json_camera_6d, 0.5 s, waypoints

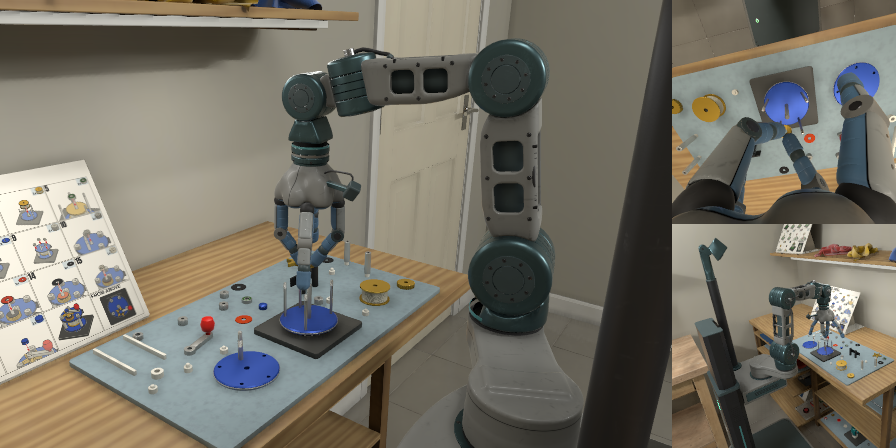R -45 53 972, -3 94 33, -100 -4 2, 2, tips 0 -11 157, 98 0 156, 0 10 158, -97 0 156. Base. Camera 507, 2 -95 -32
{"arm": {"position": [-0.045, 0.053, 0.972], "rotation": [-0.035, 0.329, -0.944, -0.999, -0.041, 0.022], "gripper": 0.002, "thumb": [0.000, -0.011, 0.157], "index": [0.098, 0.000, 0.156], "middle": [0.000, 0.010, 0.158], "ring": [-0.097, 0.000, 0.156]}, "base": [0.000, 0.000, 0.000]}

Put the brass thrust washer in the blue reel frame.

{"arm": {"position": [-0.044, 0.076, 0.970], "rotation": [-0.033, 0.320, -0.947, -0.999, -0.037, 0.023], "gripper": 0.000, "thumb": [0.000, 0.000, 0.152], "index": [0.097, 0.000, 0.156], "middle": [0.000, -0.006, 0.148], "ring": [-0.097, 0.000, 0.156]}, "base": [0.000, 0.000, 0.000]}
